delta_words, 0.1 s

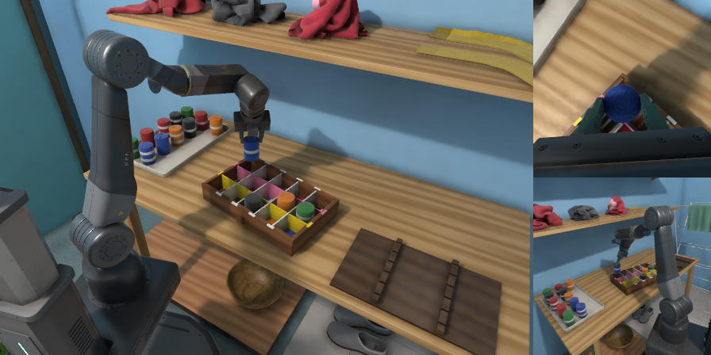R -47 596 1020, -5 91 42, 99 0 11, 51. Base. Camera 768, 0 60 80, 100 -1 0

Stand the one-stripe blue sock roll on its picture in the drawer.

R down 4 tipaway 0 close 15 B500500500
